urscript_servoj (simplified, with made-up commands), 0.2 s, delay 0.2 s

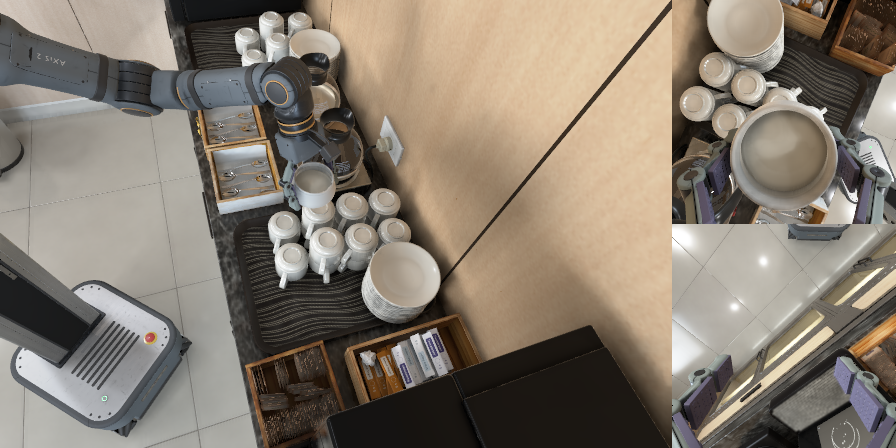R joints 55 0 60 0 -115 0, 641 -215 260, 0 0 -100, 0 100 0, 106. L joints 34 39 80 46 -96 156, 605 424 258, 35 -14 -93, -35 -94 1, 87. Torso joints 886. Camera 799 -9 943, -15 49 -86, 89 45 10
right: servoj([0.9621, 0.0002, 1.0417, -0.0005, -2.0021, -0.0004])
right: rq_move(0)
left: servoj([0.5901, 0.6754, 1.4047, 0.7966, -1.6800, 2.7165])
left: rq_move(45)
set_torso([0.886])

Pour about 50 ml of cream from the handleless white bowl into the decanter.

right: servoj([0.9618, 0.0015, 1.0414, 0.0001, -2.0014, -0.0012])
left: servoj([0.5804, 0.8940, 1.2635, 0.9633, -1.6004, 2.6499])
left: rq_move(77)
